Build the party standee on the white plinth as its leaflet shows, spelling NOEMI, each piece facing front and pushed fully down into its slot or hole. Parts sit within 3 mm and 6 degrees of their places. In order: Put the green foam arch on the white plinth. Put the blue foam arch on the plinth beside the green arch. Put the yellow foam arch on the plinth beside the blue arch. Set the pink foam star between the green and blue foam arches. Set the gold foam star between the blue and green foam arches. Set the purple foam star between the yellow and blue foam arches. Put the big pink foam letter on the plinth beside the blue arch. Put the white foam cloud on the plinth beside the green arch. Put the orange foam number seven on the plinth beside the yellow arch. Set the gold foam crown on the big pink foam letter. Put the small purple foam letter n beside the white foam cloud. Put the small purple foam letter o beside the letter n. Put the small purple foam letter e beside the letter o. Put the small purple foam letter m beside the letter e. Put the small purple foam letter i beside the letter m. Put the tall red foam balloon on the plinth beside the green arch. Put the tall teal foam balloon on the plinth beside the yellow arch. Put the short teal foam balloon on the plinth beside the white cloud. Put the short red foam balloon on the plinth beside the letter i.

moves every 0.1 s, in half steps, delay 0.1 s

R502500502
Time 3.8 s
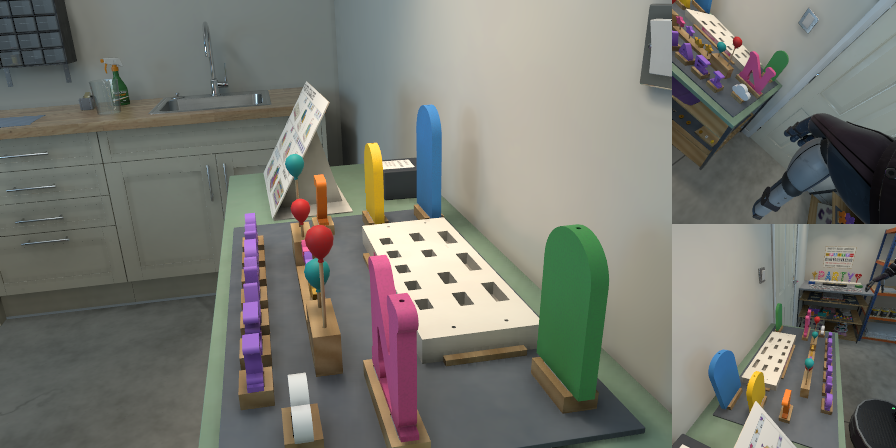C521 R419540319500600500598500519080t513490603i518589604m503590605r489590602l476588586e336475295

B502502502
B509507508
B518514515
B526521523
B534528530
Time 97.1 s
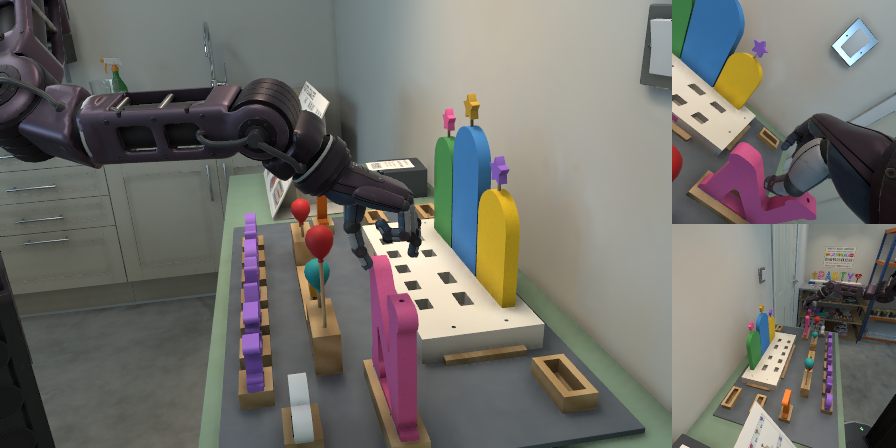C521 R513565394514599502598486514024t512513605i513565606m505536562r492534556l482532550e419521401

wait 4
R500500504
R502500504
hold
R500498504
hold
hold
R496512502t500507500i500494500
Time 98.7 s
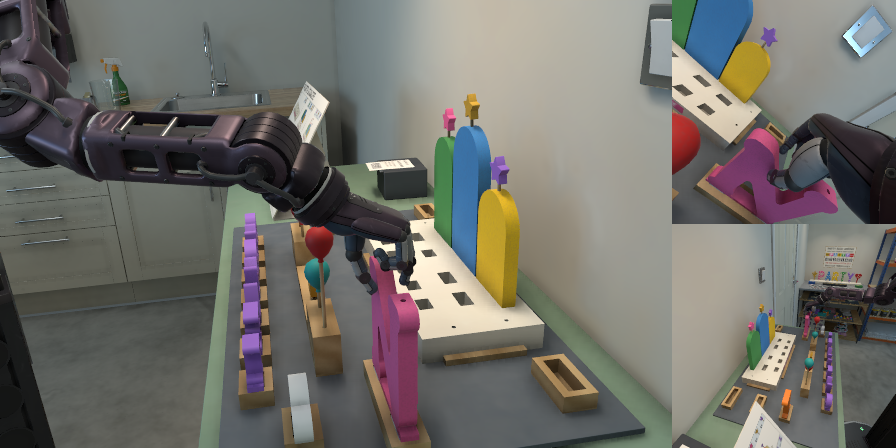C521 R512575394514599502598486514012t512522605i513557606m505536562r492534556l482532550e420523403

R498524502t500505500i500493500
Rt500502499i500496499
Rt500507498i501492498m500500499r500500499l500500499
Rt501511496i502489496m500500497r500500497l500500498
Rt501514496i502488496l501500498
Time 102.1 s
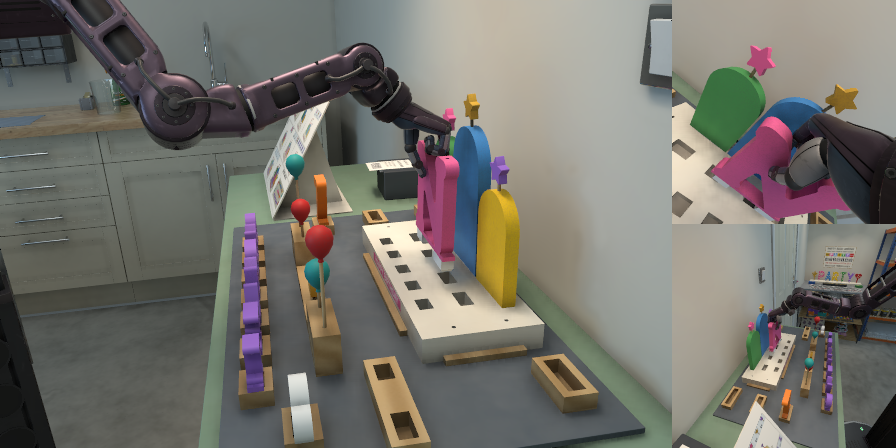C521 R537563469510599502598489514007t513525604i513553606m506537553r492535547l482535543e448530442

R501520508
R498512502
hold
hold
hold
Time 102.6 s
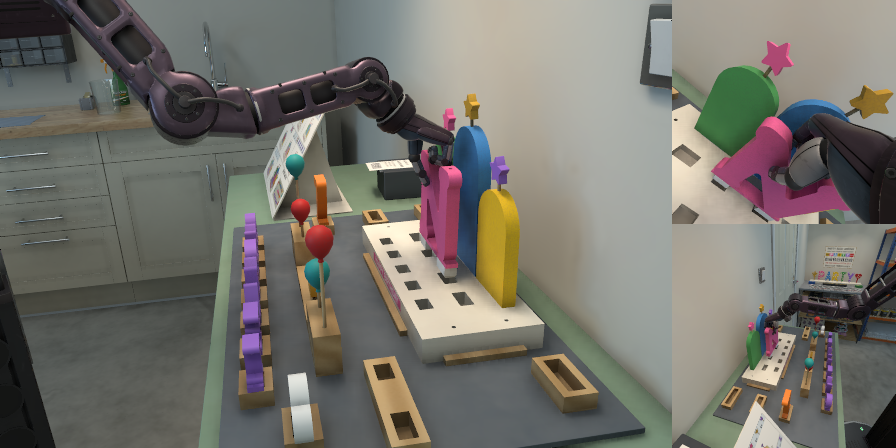C521 R539568474511599502598489514007t513525604i513553606m506537553r492535547l482535543e448530446

hold
hold
hold
hold
R496498498
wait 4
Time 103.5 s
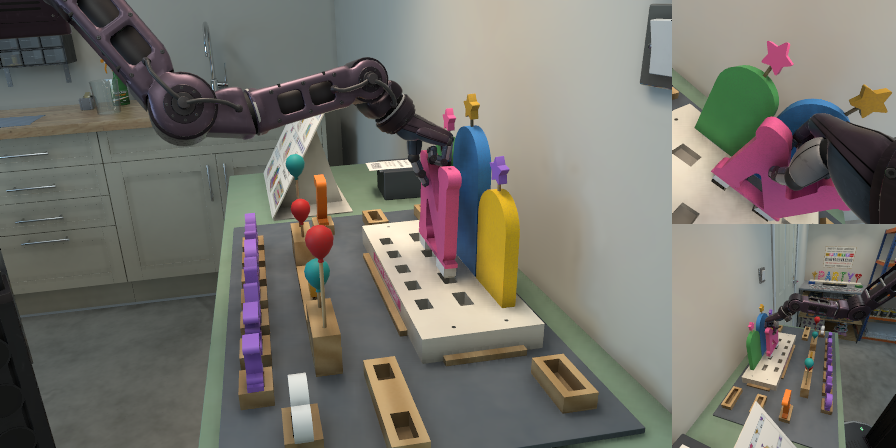C521 R538568474511599502598489514007t513525604i513553606m506537553r492535547l482535543e448530445

R498500502496500500500
R498502502494500499500
R498506502t500513497r499501500
R498510502
R498512502
R498512502
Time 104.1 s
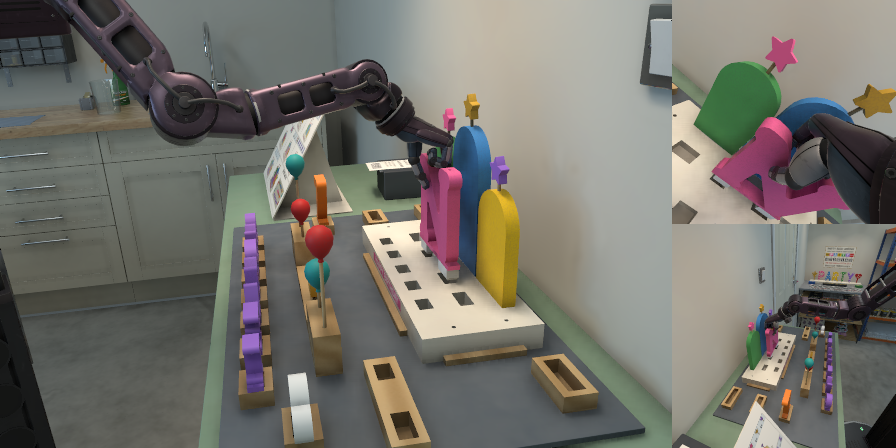C521 R539570474511599499598489515007t512525605i513553606m506537553r491536547l482535543e448531446

R498510500
R498510500
R498514500
R498498500
hold
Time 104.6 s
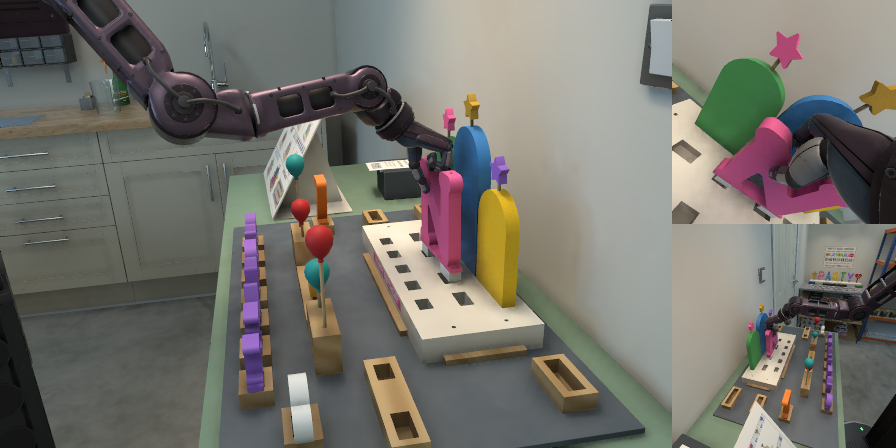C521 R539571474512599500598488515007t512526605i513553606m506537553r491536547l482535543e448531447

hold
hold
hold
hold
R498494500
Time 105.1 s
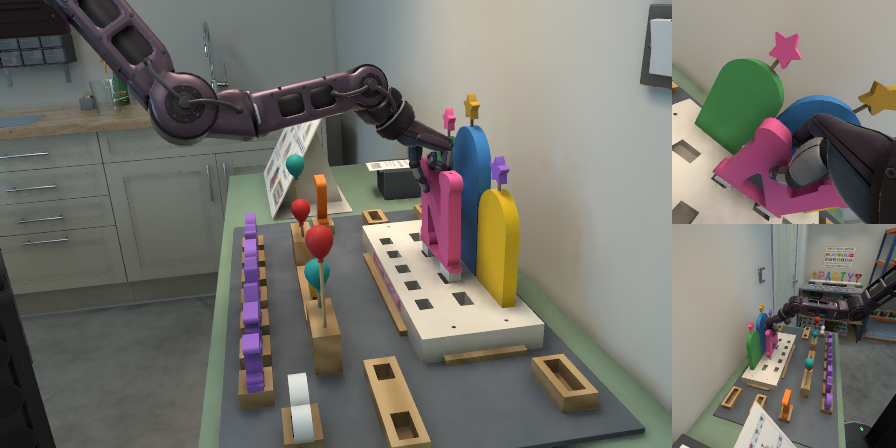C521 R539571474511599499598489515007t512525605i513553606m506537553r491536547l482535543e448531446

R498488500
R498484500
R498484502
R498488502
R498492502t502513496
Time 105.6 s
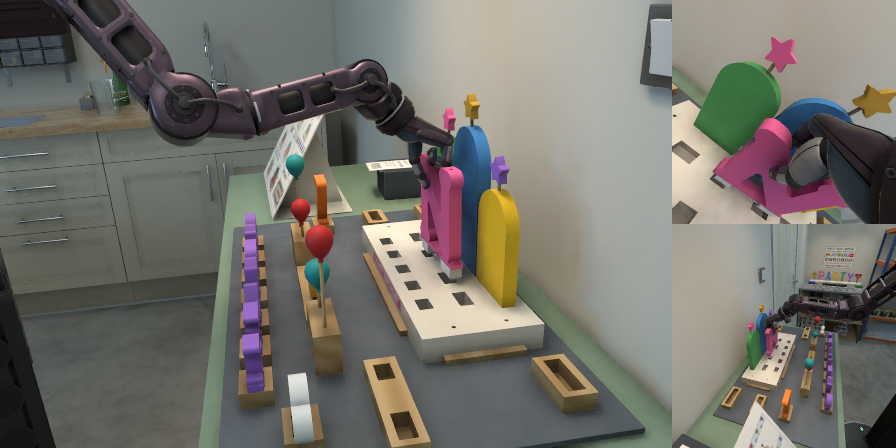C521 R539569474511599499598489515007t512525605i513553606m506537553r491536547l482535543e448531446

hold
hold
hold
R496500502498502500500
R492504503498506500500
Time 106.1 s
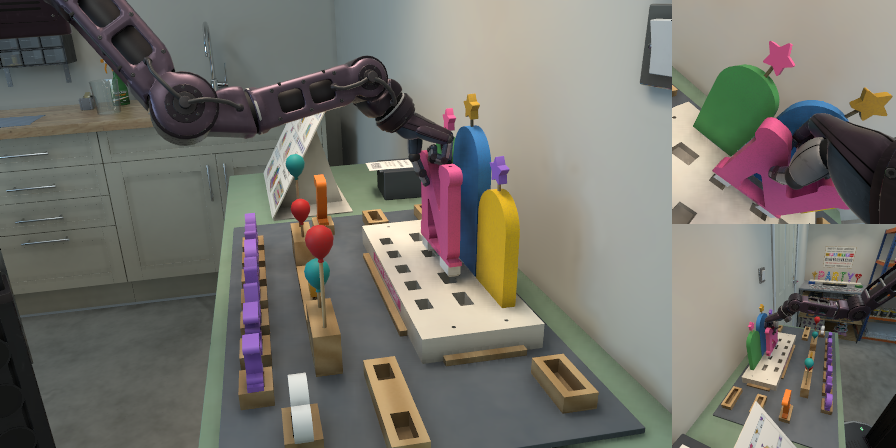C521 R539568474511599499598489515007t512525605i513553606m506537553r491536547l482535543e448530446

R490508505500508500500
R492510503
R496510502
R498510500
R498510502
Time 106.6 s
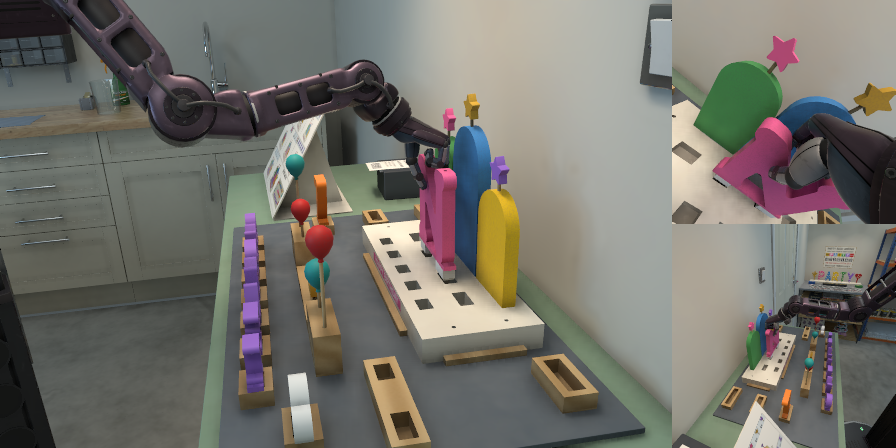C521 R538570474511599499599489511007t513525605i513553606m506537553r491536547l482535543e447531447

R498510502
R498510502
R498514500
R498498500
R500494500
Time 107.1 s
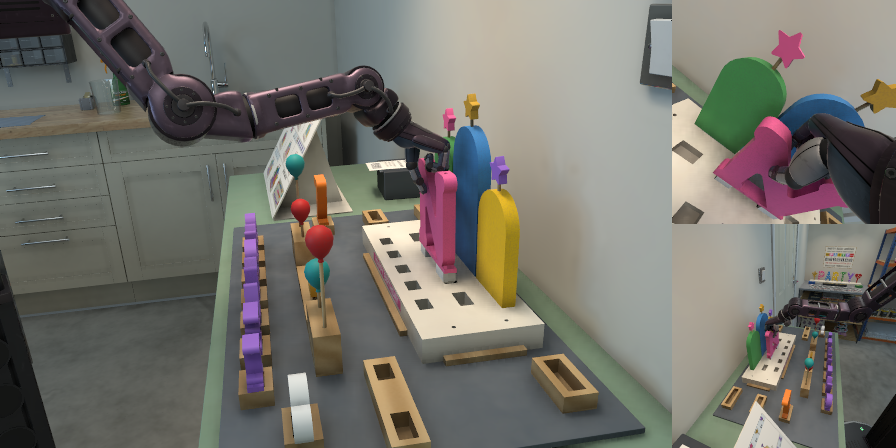C521 R538572475511599499599489511007t513526605i513553606m506537553r491536547l482535543e447531448

hold
hold
hold
hold
R496490500
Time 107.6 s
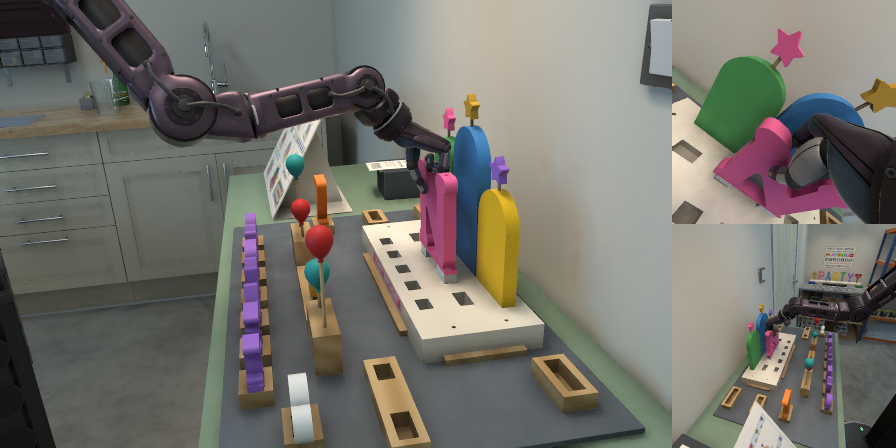C521 R538572475511599499599489511007t513525605i513553606m506537553r491536547l482535543e447531448

R496484500
R498478500
R498480500
R498484500
hold
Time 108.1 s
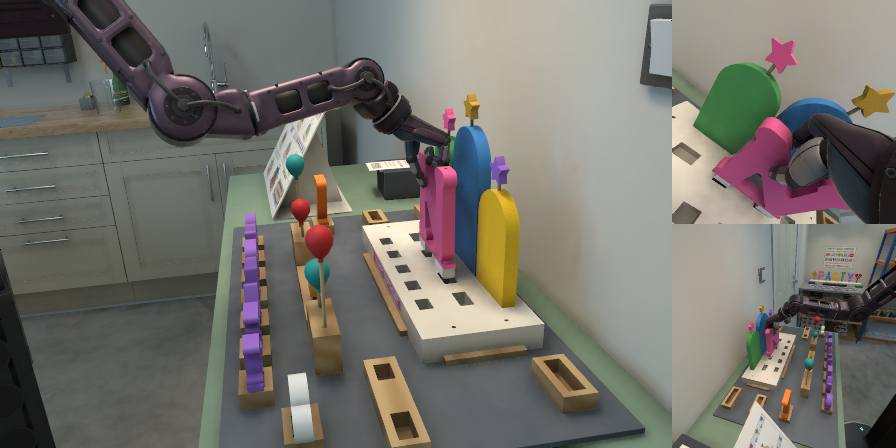C521 R538568475511599499599489511007t513525605i513553606m506537553r491536547l482535543e447531447

hold
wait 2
R500500500500498500500
R502504500500496500500
R502506500500496500500
R500508500
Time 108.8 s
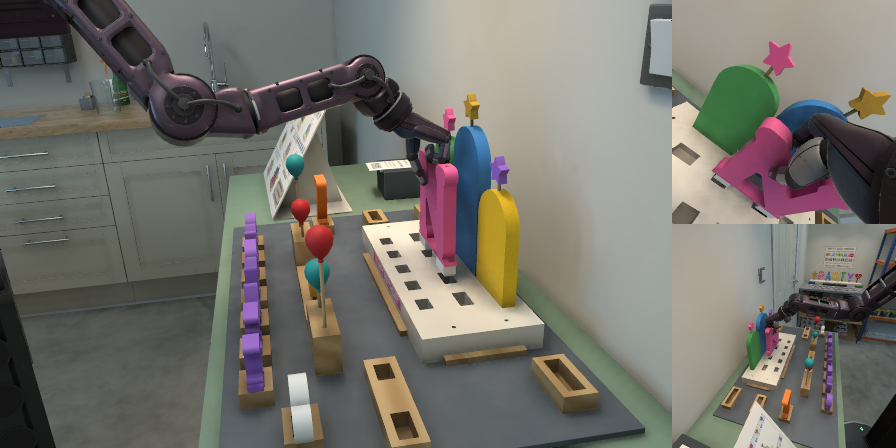C521 R538568474511599499599489512007t513525605i513553606m506537553r491536547l482535543e448531447

R498508500500498500500
R498508500
R498508500
R498508502
R496510502
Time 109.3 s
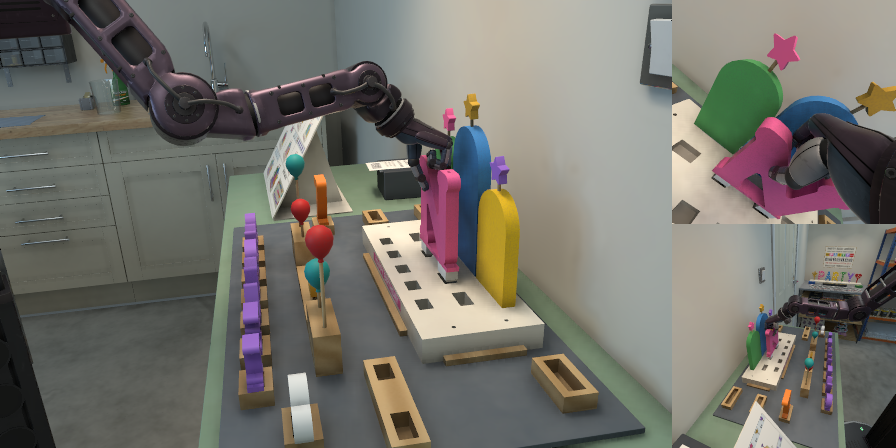C521 R538570474511599499599490514007t513525605i513553606m506537553r491536547l482535543e448531447

R496512502
R498512500
R498510500
R498510500
R498510500
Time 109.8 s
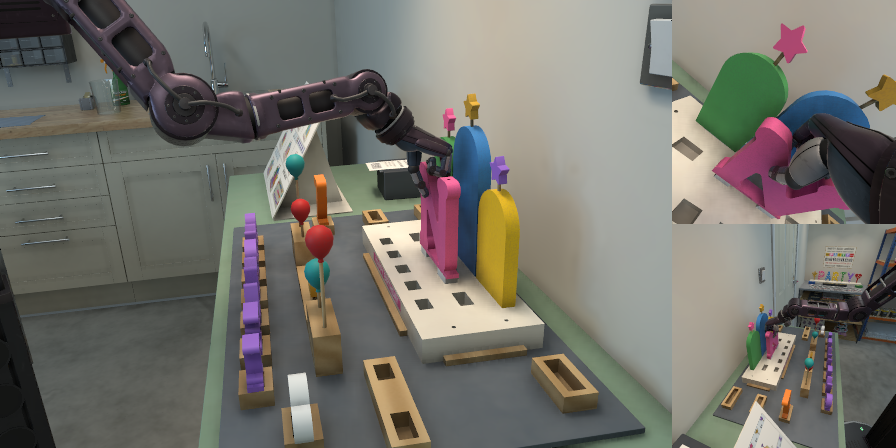C521 R538573474511599499599489514007t513525605i513553606m506537553r491536547l482535543e448531447

R498510502
R498510502
R498508502
R498504500
hold
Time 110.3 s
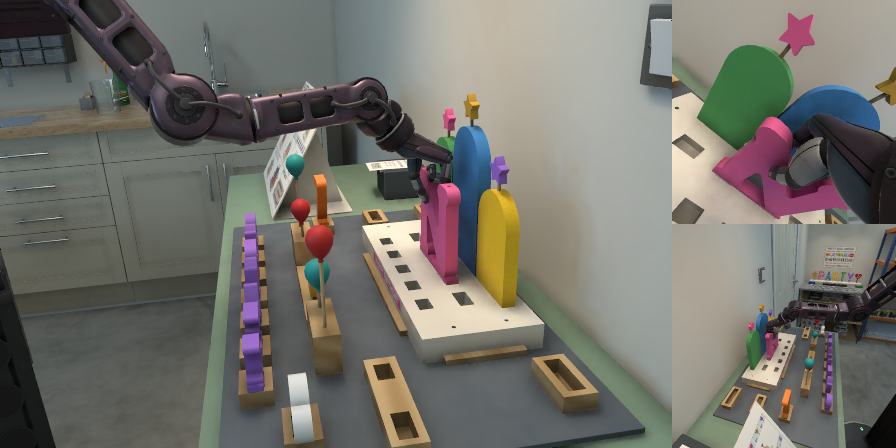C521 R538576474511599499598489514007t513525605i513553606m506537553r491536547l482535543e448531448

hold
R498500500t501506498i501493498
R498496500t499500500i500499500
Rt500498500i500502500
Rt500496500i500504500
Rt500493500i500508500m500500502r500500501l500500501
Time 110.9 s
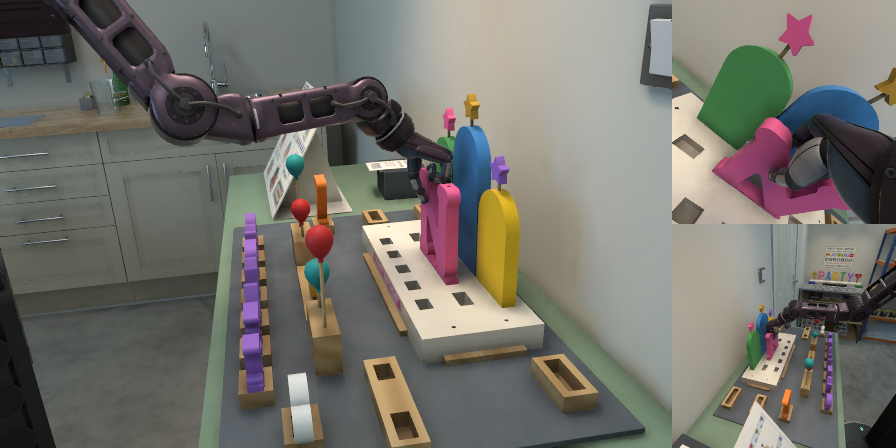C521 R538575474511599499599489514009t512523605i513554606m506537553r491536547l482535543e448531447

Rm500498503r500500503l501497503
Rt500497500i500504500m500500506r500499503l500499503
Ri500500499m500500505r500498505l500498505
R496490502t500497500i500502500m500500505r500499503
R494474503i500503500m499500504r500500503l501499503
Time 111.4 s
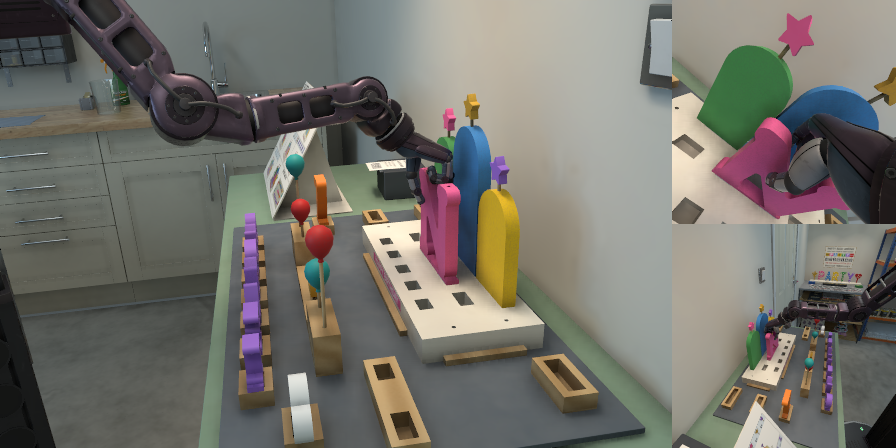C521 R538575474511599499599489514018t512517605i513561605m506537559r491534552l482533547e448531447

R492448501r500500502
R490420497m500500502l501500501
R487402491r500500501
R486396481r500500501
R486414465
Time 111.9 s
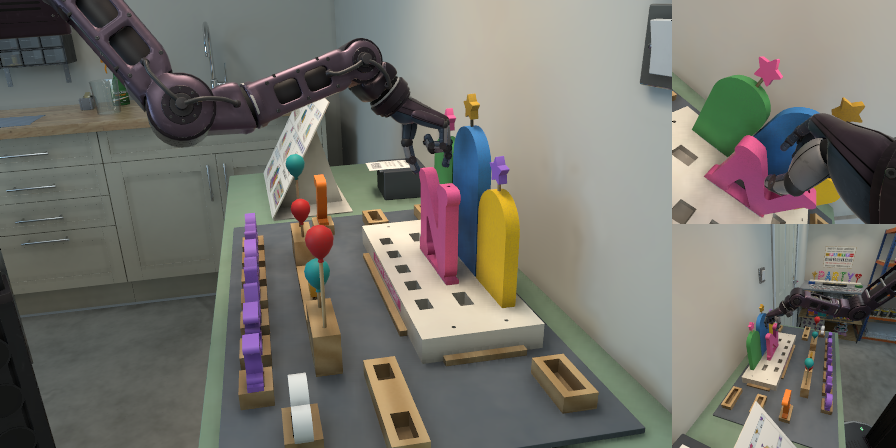C521 R537559473511599499598489514023t512515605i513564606m505536562r491534554l482532550e448531445

R491450449500500500500
R493492430
R495530414
R490550402500500498500
R481554395
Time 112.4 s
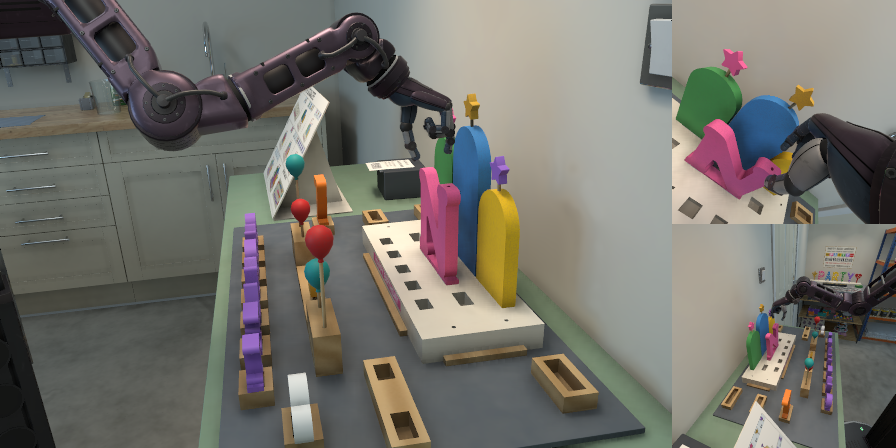C521 R535553460511599499598489514023t512515605i513564606m505536563r491534555l482532550e446529435

R469546393502500498500
R459538390
R449528393
R443520393500500498500
R437514396
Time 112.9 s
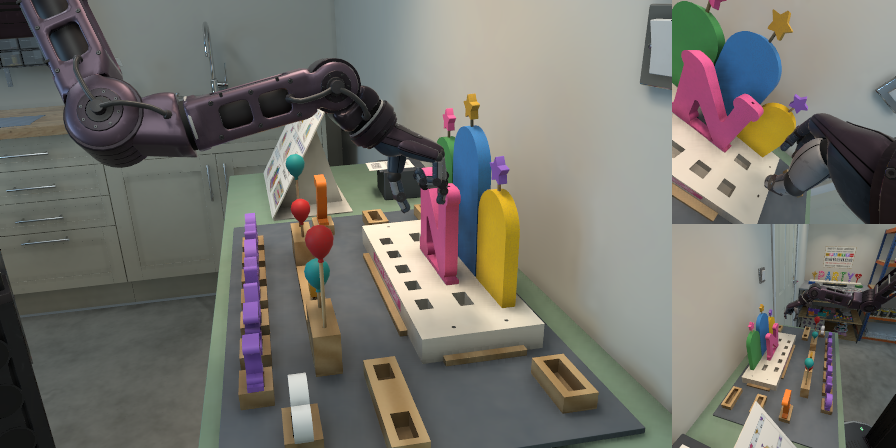C521 R527564431512599500598488514023t512515605i513564606m505536563r491534555l482532550e434529418

R435510396502500498500
R432510398
R432514398
R430520401500500500500
R428526405
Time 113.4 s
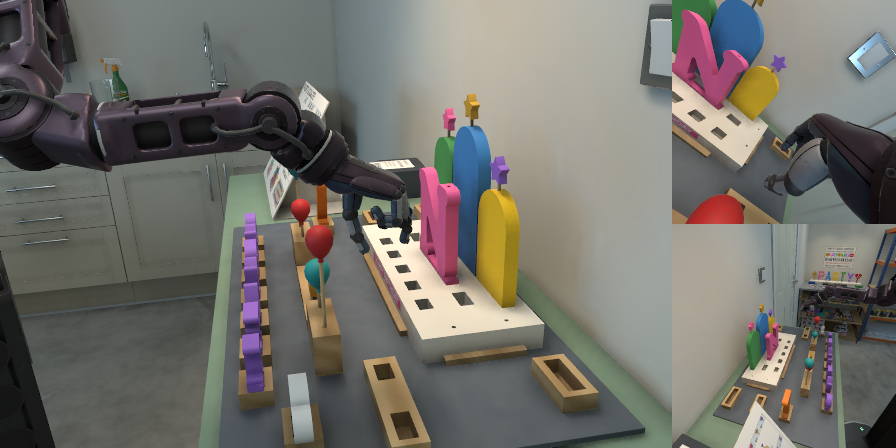C521 R513567409514599501598486514023t512515605i513564606m505536563r491534555l482532550e418524404

R425538409500500500500e445484475
R425548417e452490487
R428558427500500500500e464498498
R431564437
R445564451
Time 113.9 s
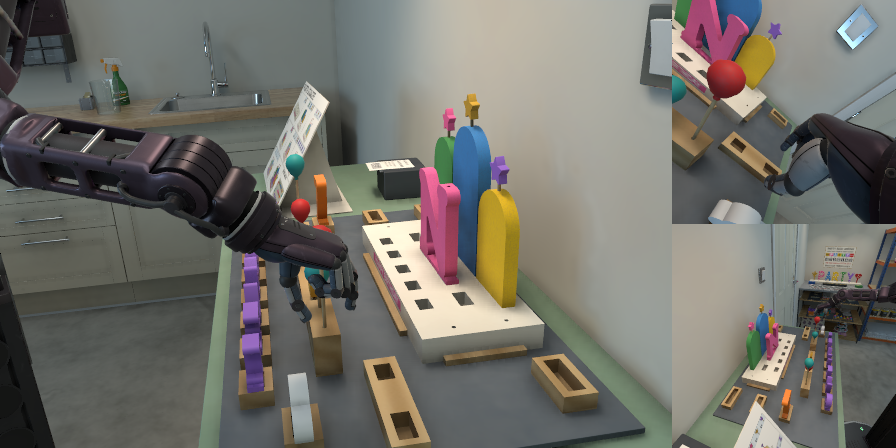C521 R494578385514599502598486514023t512515605i513564606m505536563r491534555l482532550e405521398

R465556471
R485542487
R496526498
R498514502
hold
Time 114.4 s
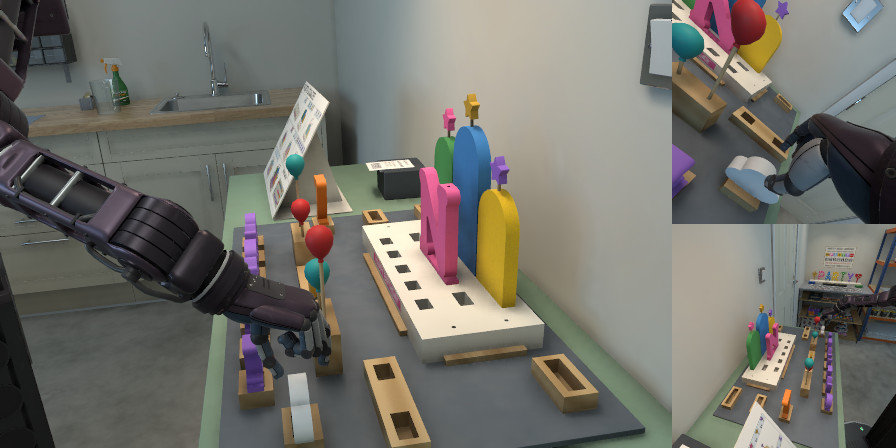C521 R488589379514599502598486514023t512515605i513564606m505536563r491534555l482532550e404523401

hold
hold
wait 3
R502498504
R503498506
R503500506
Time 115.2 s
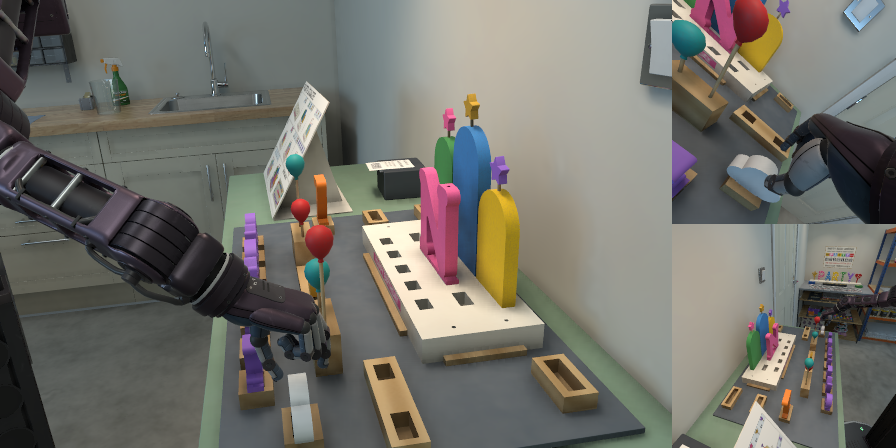C521 R487589379514599502598486514023t512515605i513564606m505536563r491534555l482532550e404524401

hold
hold
hold
R498504502t501506500i500494500
R496512502
R494524503t500506500i500493500
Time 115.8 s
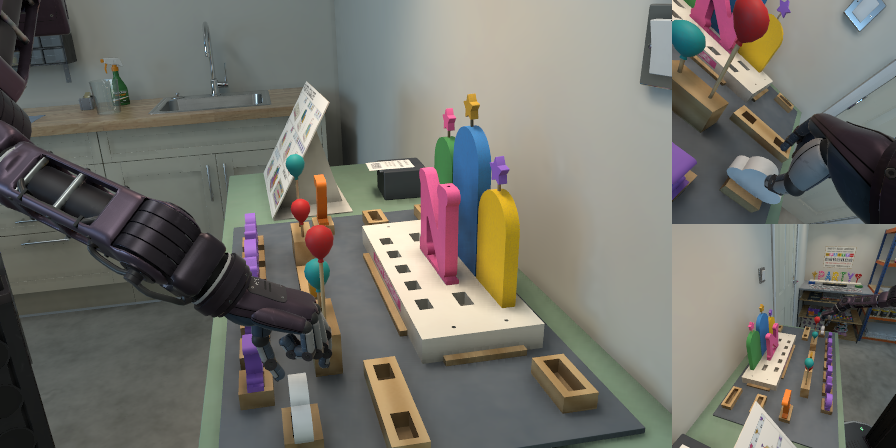C521 R488590379514599502598486514021t512515605i513563606m505536563r491534555l482532550e405524401

R496532504500498500500t500505500i500493500
R496530504t500505500i500493500
R500522504t500505500i500493500
R500512502t500501500
R500504502500500500500t500506498i501494498m500500499
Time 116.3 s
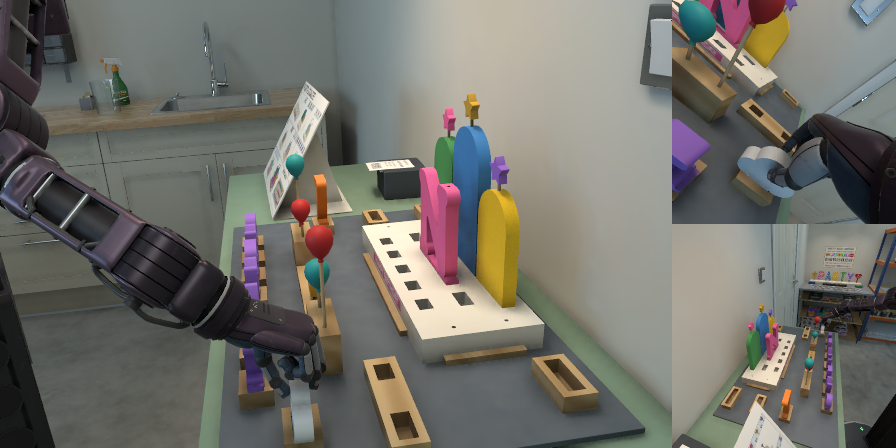C521 R487596380514599502598486515009t513523605i513554606m506536563r491534555l482532550e408526404

Rt501511497i502490496m500500498r500500498l500501499
Rt501515495i502488495m500500497l501500498
Rt501514496r500500498
Rt501513496m500500497r500500498l501500498
Rt501512497r500500498l500500498
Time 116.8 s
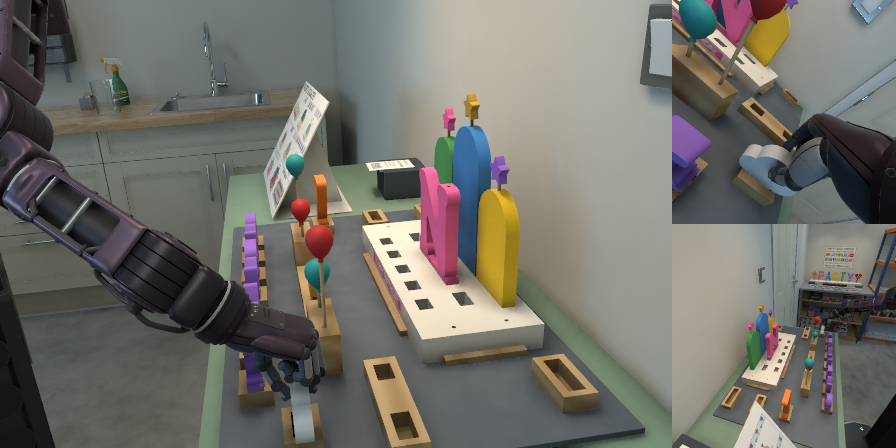C521 R487597379514599502598486515007t513524604i513552605m506536560r491534553l483533548e408527405

Rm500500497r500500498l500500498
hold
Rm500500497r500500498l500500498
hold
R500492502
R500480502m500500498r500501498l500501499
R500460502
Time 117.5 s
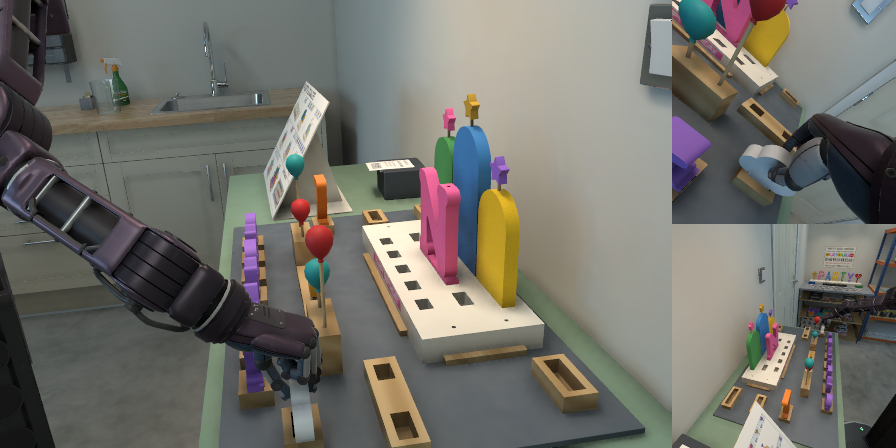C521 R487596379514599502598486515007t513524605i513551605m506537555r492534549l482533544e408526405

R502438504
R509416507m500501499r500501499l500501499
R521398514
R543398524
R568412533
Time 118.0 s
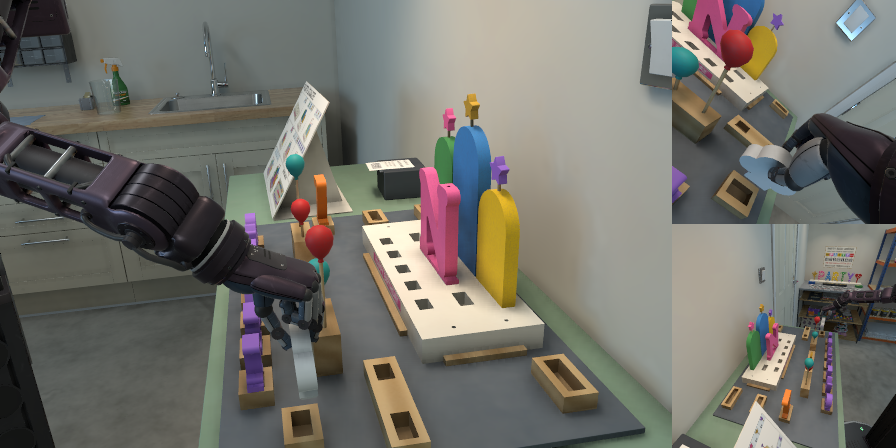C521 R489578381514599502598486515008t513524605i513551605m506538553r492536547l482534543e401520398

R587438546
R598464555
R597480569
R589492584
R570498598500500500500
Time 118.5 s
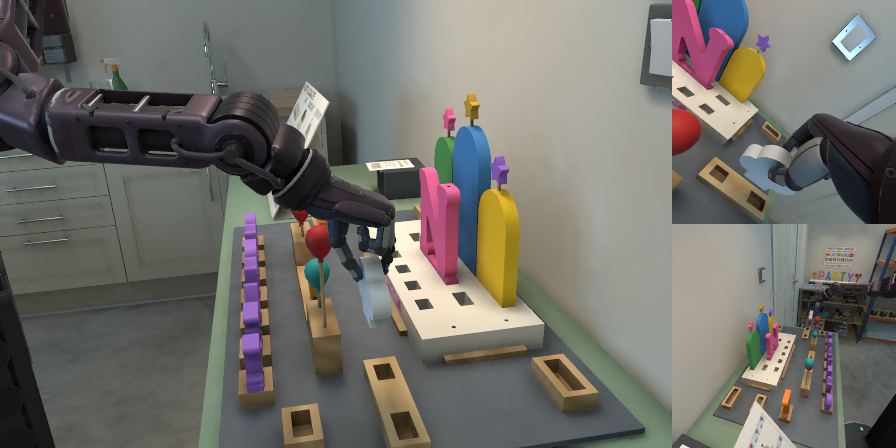C521 R510567393514599502598486515008t513524605i513551605m506538553r492536547l482534543e415517395

R551502609
R534506617
R520510621500500500500
R510512622
R506512624
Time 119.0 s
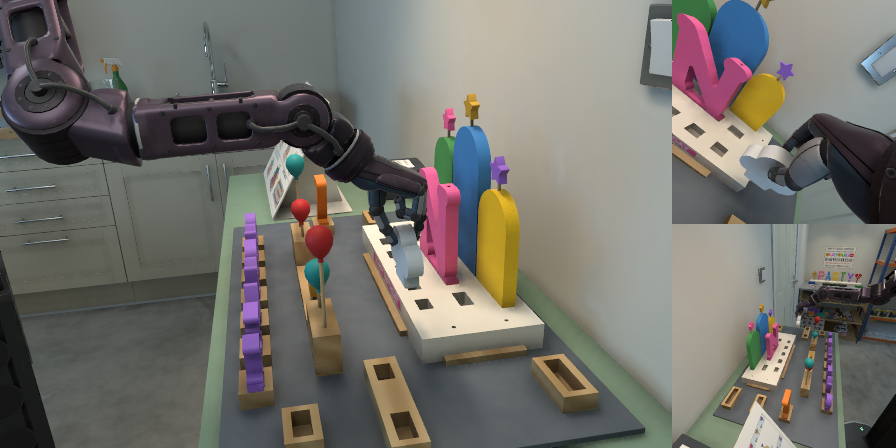C521 R520569419513599502598486514008t513524605i513551605m506538553r492536547l482534543e425523405

R502512624
R502512622500500502500
R500512623
R500514623
R500514623
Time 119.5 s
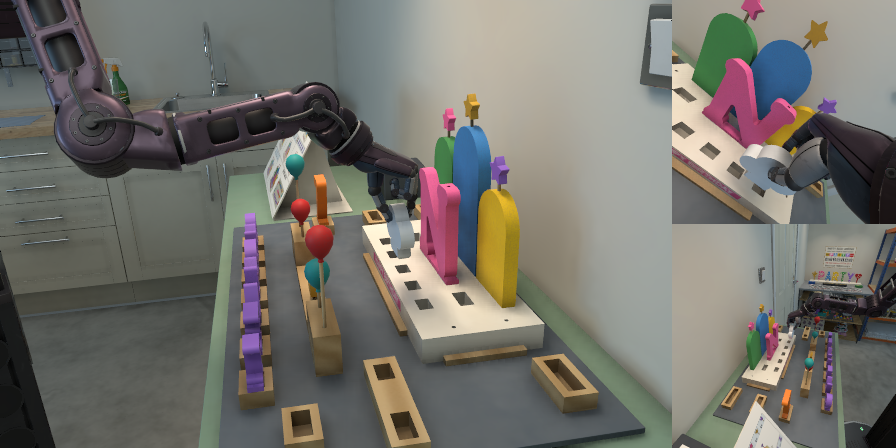C521 R521572445513599502598487514008t513524605i513551605m506538553r492536547l482534543e429533422

R502512622
R502512622
R502512622
R502514622
R502514622
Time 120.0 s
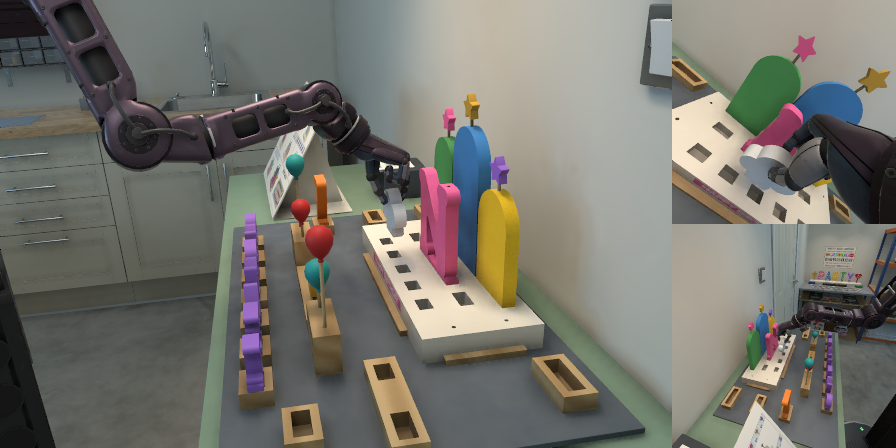C521 R522575478512599502598488514008t513524605i513551605m506538553r492536547l482534543e432538443

R509514614e531490571
R522512598e549478549
R541514566e562468534
R557518530e563462530
R557524506e557464526
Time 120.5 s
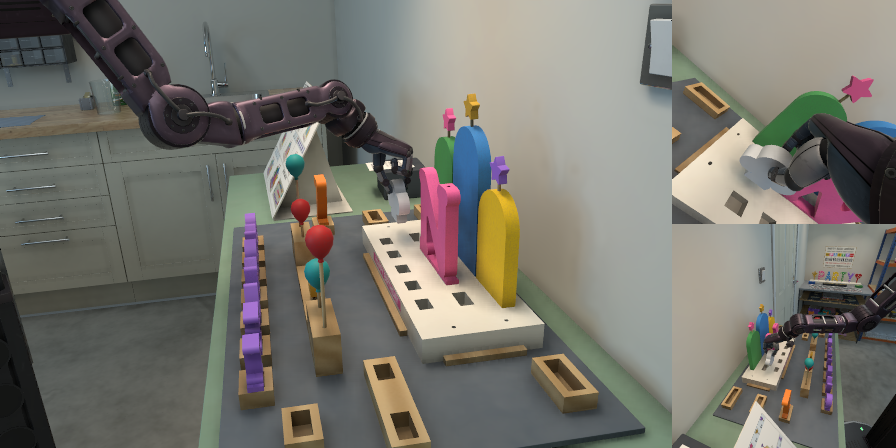C521 R528579500512599502598488514008t513524605i513551605m506538553r492536547l482534543e441535459

R542528498e540472520
R520528496
R506522497500500500500
R498512500
hold
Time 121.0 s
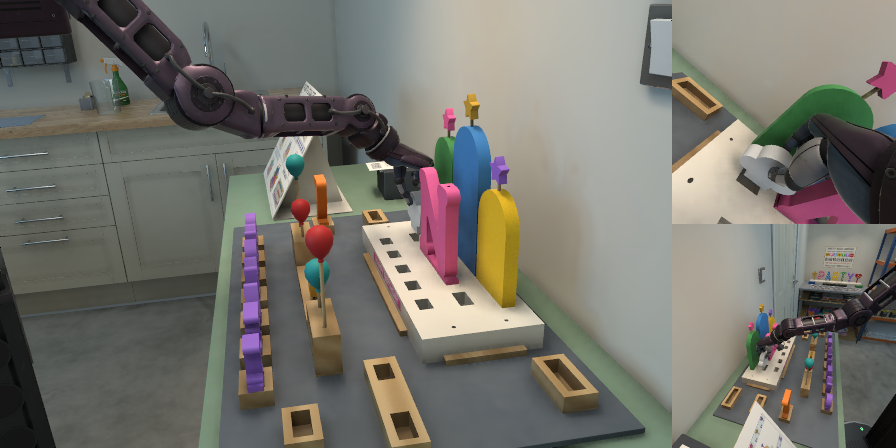C521 R535585500512599502598488514008t513524605i513551605m506538553r492536547l482534543e450529464

R498500500
hold
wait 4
R496498498
hold
hold
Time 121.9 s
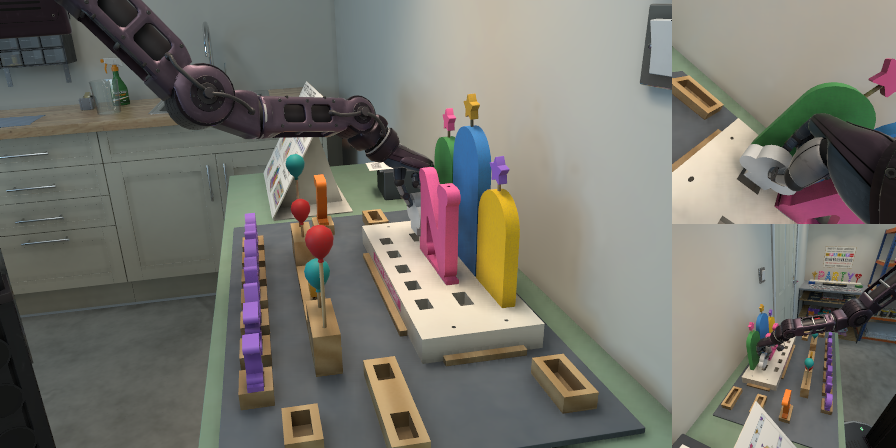C521 R535586500512599502598488514008t513524605i513551605m506538553r492536547l482534543e450529464

R496500500t502513496i502489497l500501500
hold
hold
hold
R496500502500500504500
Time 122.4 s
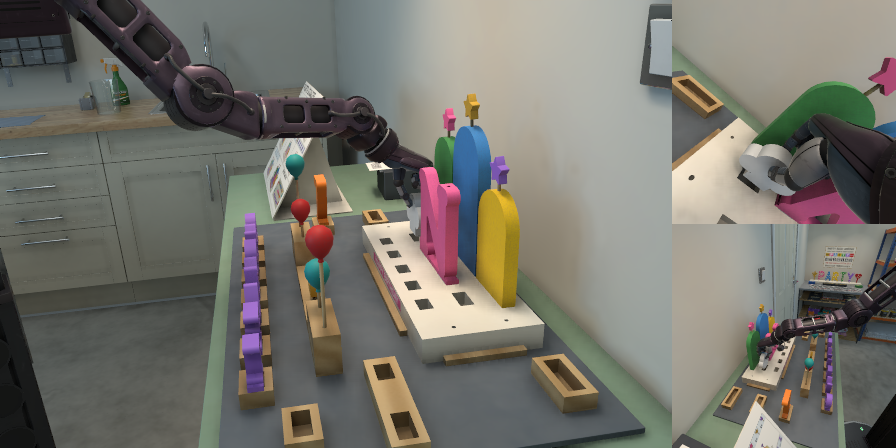C521 R535586500512599502598488514007t513525604i513552606m506538553r492536547l481535543e449529464

R494502505499500506500
R496504504
R496508504
R498510502
R498510500
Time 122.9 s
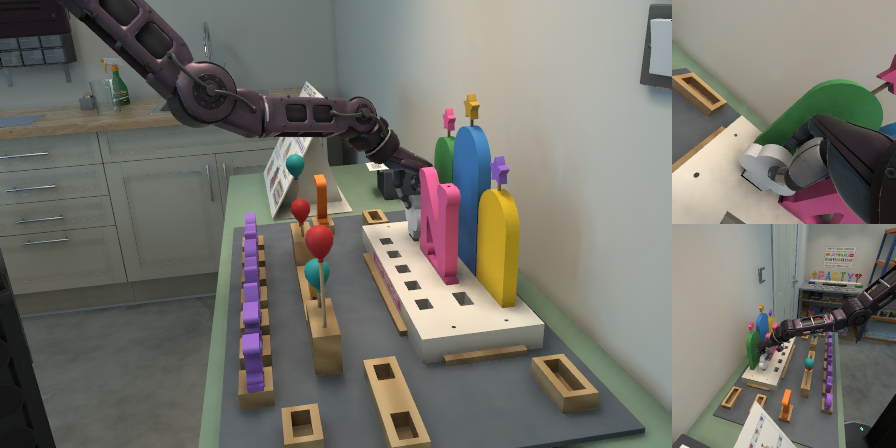C521 R535588501509600501599491514007t513525604i513552606m506538553r492536547l481535543e450529465

R498510500
R498510500
R496512502
R496512502
R496510500
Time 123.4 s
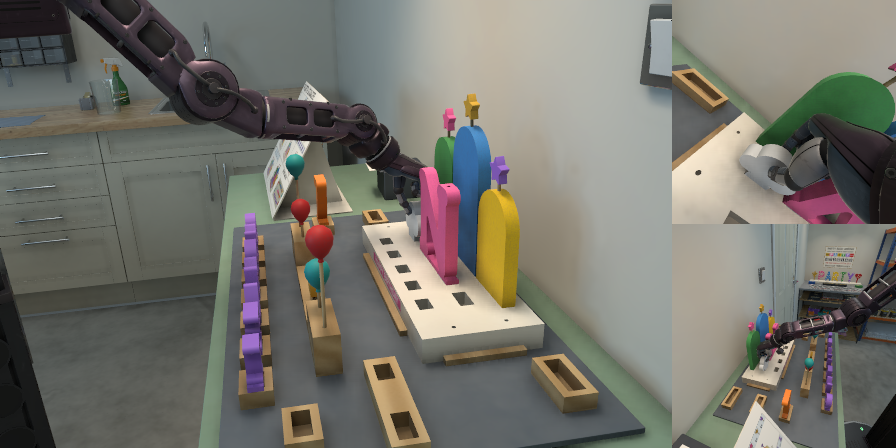C521 R535591501509600501599491514007t513525604i513552606m506538553r492536547l481535543e451528466

R498510500
R498510500
R498510502
R498508500
R496504500
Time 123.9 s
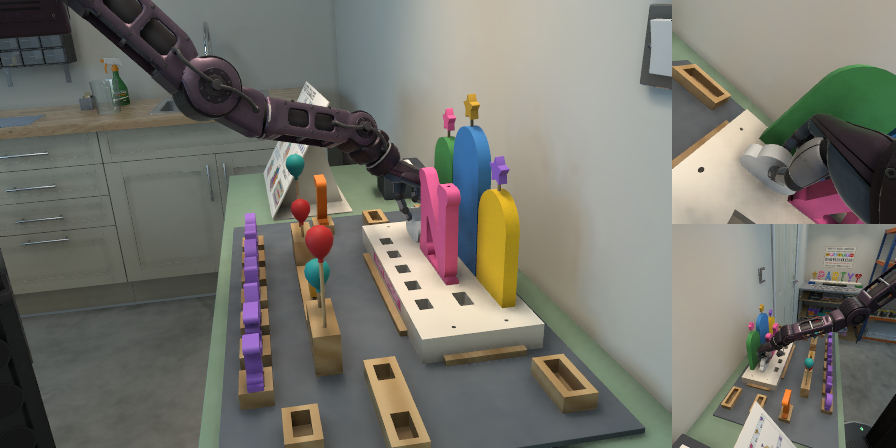C521 R535593501509600501599491514007t513525604i513552606m506538553r492536547l481535543e452527467

hold
hold
Rt501511497
R498498500t500505499i500494498
R498496500t500499500i500501500
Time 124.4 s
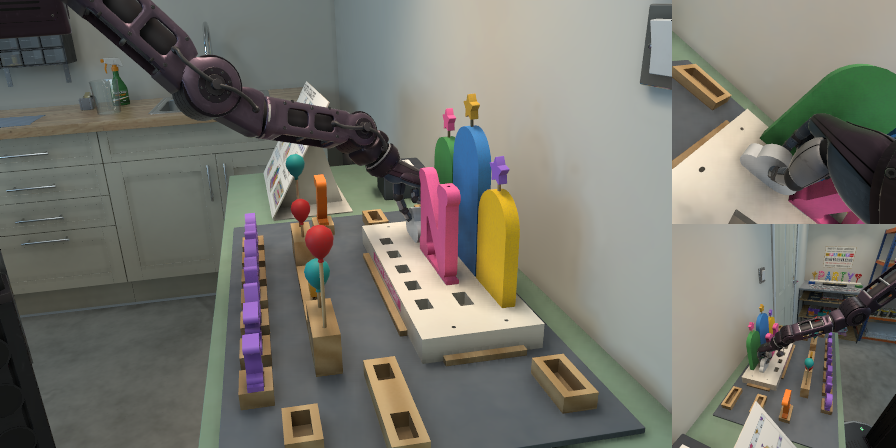C521 R535593501509600502599490514007t513525604i513552606m506538553r492536547l481535543e452527468

Rt500498500i500503500
Rt500496500i500504500
Rt500494500i500508500m500499502r500500501l500499502
Rt500495500i500506500m500499506r500497503
Rt500498500m500498506r500498505l501498505
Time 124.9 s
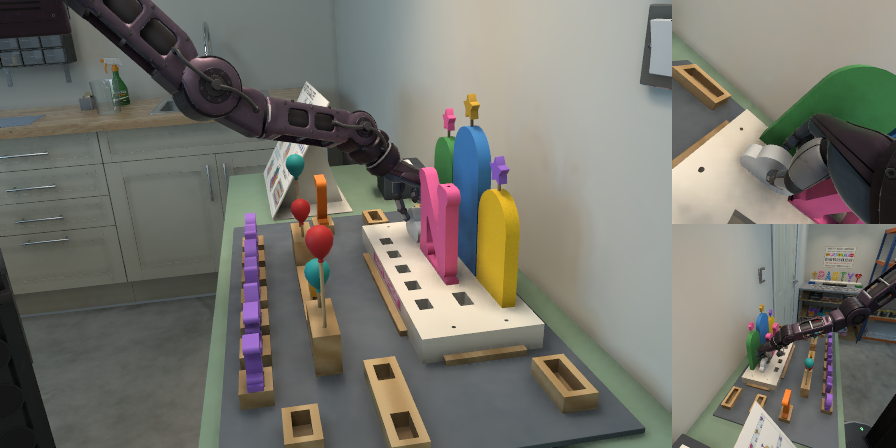C521 R535593501509600501599491514016t513519604i513559606m506537554r492536548l481535544e452527467

Rm499500506r500499503l501499502
R496490500t500497500i500503500m499500504r500500502l501498503
R492476499r500500502l500499502
R482450500
R472424501502500500500m500500501r500500502
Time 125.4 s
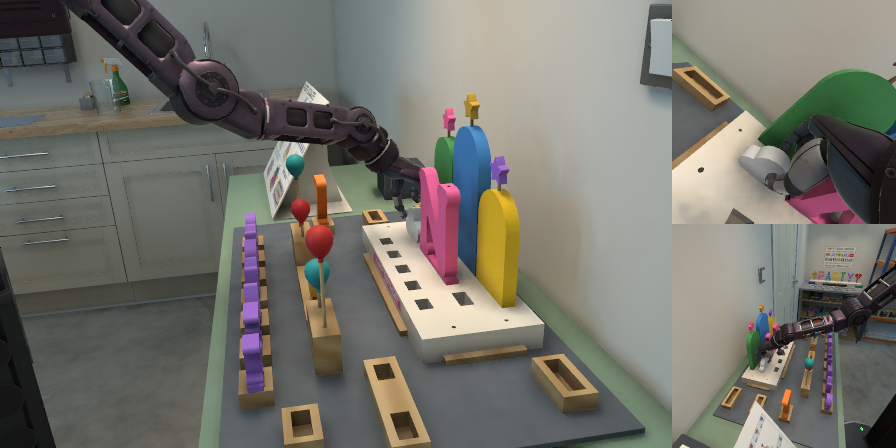C521 R534590500509600501599491514021t513516604i513563606m505536561r492534553l482532548e451528466

R457410510504500500500r500500502l500500501
R444410522506500499500
R432426541508498499500e464524481
R422450560512498499500e466520485
R415478575514498499500e471516491
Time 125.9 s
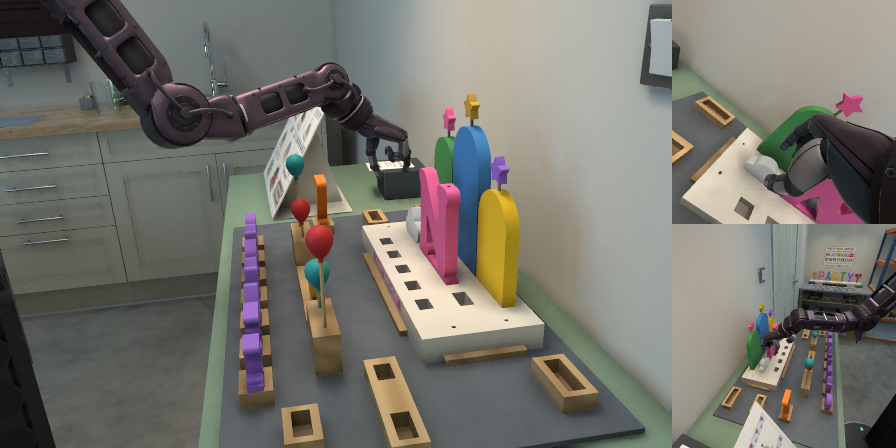C521 R522571506510599506598489515022t513515604i513564606m505536562r492534555l482532549e441535459

R410498585514498501500e472514499
R410510587514498501500e480510502
R410514589512498499500e488506501
R414516583510500499500e487504509
R417516577508500499500e475508527
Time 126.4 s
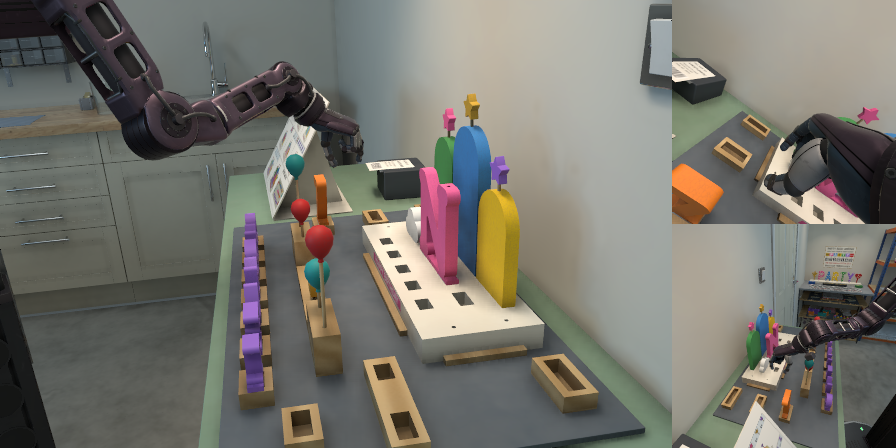C521 R503571524511598516598487514022t513515604i513564606m505536562r492534555l482532549e435538459

R430520563
R452528543
R476528522
R491524507e502500500
R496514502e510498495
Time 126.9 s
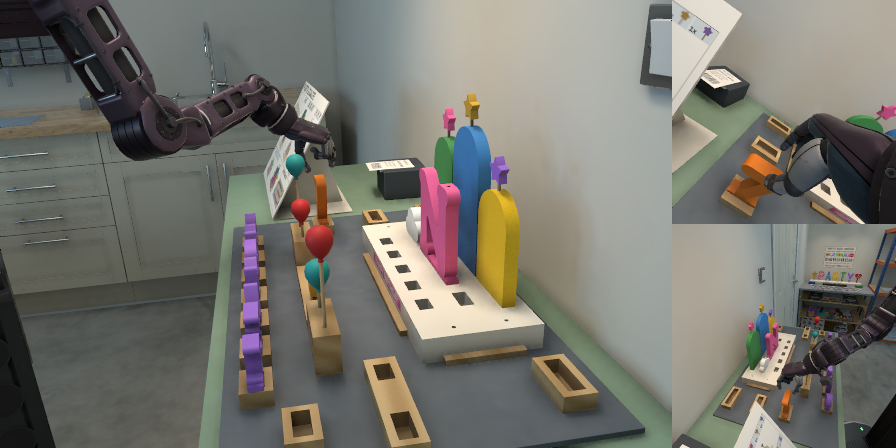C521 R489577537511597519598486514022t513515604i513564606m505536562r492534555l482532549e429540465

hold
hold
hold
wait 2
R498514502t500505500i500494499e510496497
R498526504e516494494
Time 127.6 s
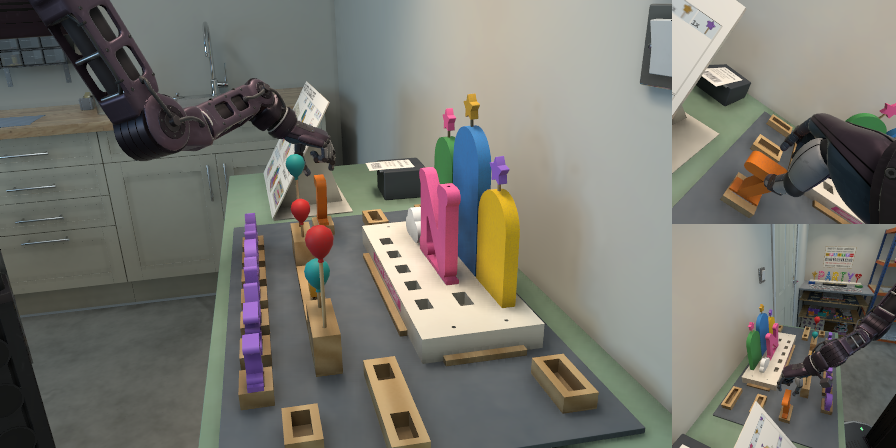C521 R489578537511597519598486514022t513515604i513564606m505536562r492534555l482532549e431539464

R498534502i500494500e512496497
R498532502500498500500t499504500i499496500
R498520502t499504500i499496500
Rt500504500i500495500
R498500502t500504500i500495500
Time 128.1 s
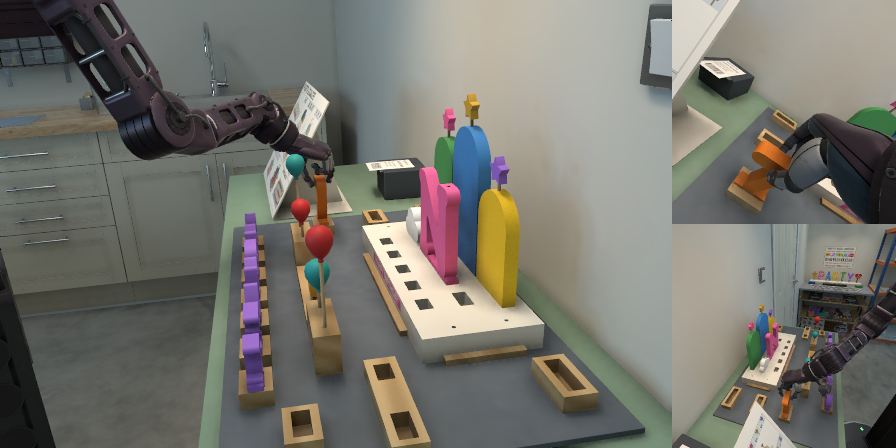C521 R489585537511598519598486514013t513521604i513557605m505536562r492534555l482532549e433539464

Rt500504500i500495500
Rt500501499i500498499
Rt501506498i501494498m500500499r500500499
Rt501510497i502490497m500500497r500500498l501501498
Rt501512497i502489497r500500497
